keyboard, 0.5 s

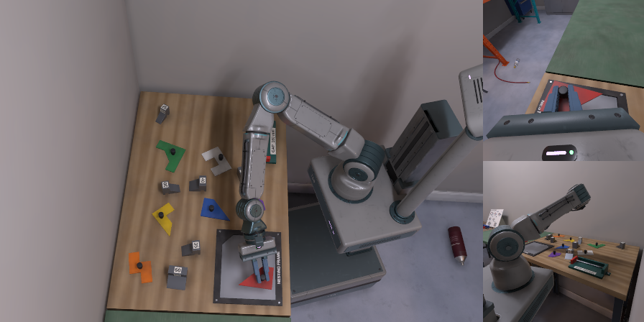R 185 1500 435, 23 57 -79, -96 0 -28, 17. Base. Camera 1581, 7 87 49, 100 -8 0

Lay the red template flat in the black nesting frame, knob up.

> d15 f35 s10 q5 x16
